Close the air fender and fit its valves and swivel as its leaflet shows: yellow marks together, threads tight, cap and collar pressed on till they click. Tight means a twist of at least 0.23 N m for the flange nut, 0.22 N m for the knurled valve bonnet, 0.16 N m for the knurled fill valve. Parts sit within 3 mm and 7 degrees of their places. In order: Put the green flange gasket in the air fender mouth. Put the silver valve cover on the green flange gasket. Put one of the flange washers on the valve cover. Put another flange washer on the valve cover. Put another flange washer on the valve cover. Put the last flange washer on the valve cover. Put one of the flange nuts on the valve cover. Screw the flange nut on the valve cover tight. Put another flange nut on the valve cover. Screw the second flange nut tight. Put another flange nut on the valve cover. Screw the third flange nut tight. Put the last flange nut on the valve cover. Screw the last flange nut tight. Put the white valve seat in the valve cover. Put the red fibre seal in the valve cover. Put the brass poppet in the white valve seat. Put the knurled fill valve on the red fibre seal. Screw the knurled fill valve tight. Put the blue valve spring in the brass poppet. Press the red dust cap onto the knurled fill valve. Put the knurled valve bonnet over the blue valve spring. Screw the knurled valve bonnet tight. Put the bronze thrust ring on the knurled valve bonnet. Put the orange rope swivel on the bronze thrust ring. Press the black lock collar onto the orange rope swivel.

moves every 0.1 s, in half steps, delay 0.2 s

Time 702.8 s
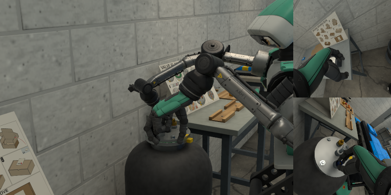C515 R511624601499600500576501565009t515534625i524558626m506557626r490541559l479541554e566550612 L513583461501600501599499485044t515483625i524424625m506423625r490460566l478461560e591578408

R500498500t500499500i500501500m500501500
Rt500499500i500501500m500502500
Rt500498500i500502500m500502500
Rt500498500i500503500m500503500
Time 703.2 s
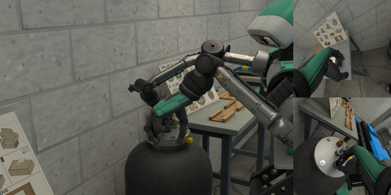C515 R512624601499600500576501565011t515533625i524559626m506558626r490541559l479541554e566550612 L513583461501600501599499485044t515483625i524424625m506423625r490460566l478461560e591578408

Rt500495500i500506500m500506500r500500501l500500501
Ri500506499m500507499r500499503
Rt500497499r500499505l500500503
Rm500502500l500500502
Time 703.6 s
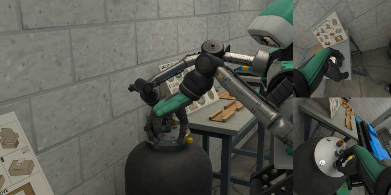C515 R512623601499600500576501565019t515529625i524563626m506563626r490541560l478541554e566550612 L513583461501600501599499485044t515483625i524424625m506423625r490460566l478461560e591578408

hold
Rr500500502l500500502
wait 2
R500496500l501498502
R500486500
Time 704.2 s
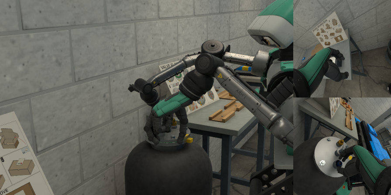C515 R512623601499600500576501565024t515527624i524566625m506566626r490540565l478541558e566550612 L513583461501600501599499485044t515483625i524424625m506423625r490460566l478461560e591578408

R500472500l500499501
R504452499500494500500
R509442496500482500500
R522458492500456500500l501500500
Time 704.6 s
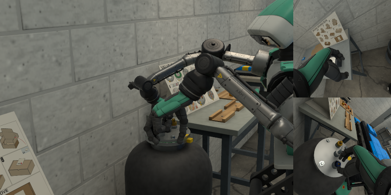C515 R512620601499600500576501565024t515527624i524566625m506566626r490540566l478539559e567549612 L513583461501600501599499485044t515483625i524424625m506423625r490460566l478461560e591578408

R533484486500432500500e531452531
R538498483500424500500e534456533
R536498485500428500500e533464531
R529500487500440498500e527474526
